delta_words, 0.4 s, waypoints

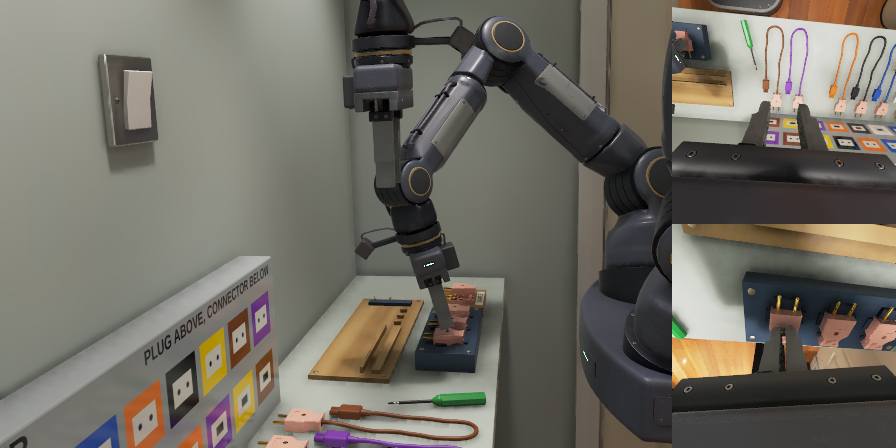R 152 349 1048, 26 97 0, 3 -1 100, 4. L 56 91 796, 1 100 0, -25 0 -97, 30. Base. Camera 417, -1 18 98, 100 5 0

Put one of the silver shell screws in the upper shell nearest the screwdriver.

R left 1 down 1 tipaway 0 close 4 L right 0 B500500500
